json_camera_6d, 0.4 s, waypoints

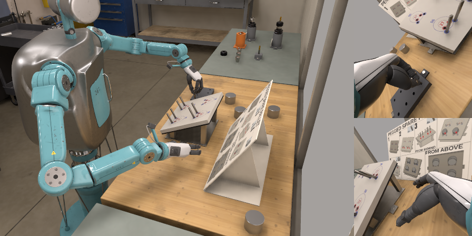R 26 111 1139, 16 0 99, 98 15 -16, 96, tips 15 -12 123, 21 106 124, 4 106 125. L 91 -139 1519, 3 84 54, -80 -30 51, 0, tips 16 -39 125, 21 -51 125, 4 -54 126. Base. Camera 1620, -3 -84 -53
{"right": {"position": [0.026, 0.111, 1.139], "rotation": [0.147, -0.989, -0.022, 0.976, 0.148, -0.158], "gripper": 0.096, "thumb": [0.015, -0.012, 0.123], "index": [0.021, 0.106, 0.124], "middle": [0.004, 0.106, 0.125]}, "left": {"position": [0.091, -0.139, 1.519], "rotation": [-0.595, 0.446, -0.668, -0.803, -0.302, 0.513], "gripper": 0.000, "thumb": [0.016, -0.039, 0.125], "index": [0.021, -0.051, 0.125], "middle": [0.004, -0.054, 0.126]}, "base": [0.000, 0.000, 0.000]}

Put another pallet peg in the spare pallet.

{"right": {"position": [0.026, 0.111, 1.139], "rotation": [0.137, -0.990, -0.026, 0.979, 0.140, -0.149], "gripper": 0.096, "thumb": [0.015, -0.012, 0.123], "index": [0.021, 0.106, 0.124], "middle": [0.004, 0.106, 0.125]}, "left": {"position": [0.079, -0.191, 1.488], "rotation": [-0.595, 0.446, -0.668, -0.803, -0.302, 0.513], "gripper": 0.001, "thumb": [0.016, -0.044, 0.123], "index": [0.020, -0.048, 0.124], "middle": [0.005, -0.050, 0.124]}, "base": [0.000, 0.000, 0.000]}
